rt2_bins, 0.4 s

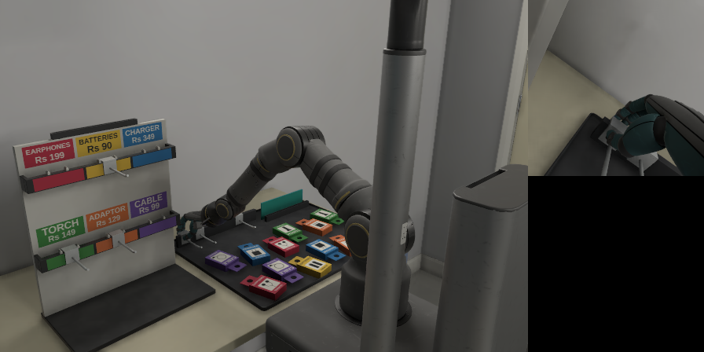R 686 32 34, 30 20 -93, 95 -7 29, 16, tips 15 44 100, 18 73 105, 4 73 105. Base. Camera -415 714 682, 70 -63 -34, -67 -75 0

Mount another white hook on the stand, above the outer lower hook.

0 127 128 140 128 128 128 250 128 128 128 128 128 128 128 128 128 128 128 128
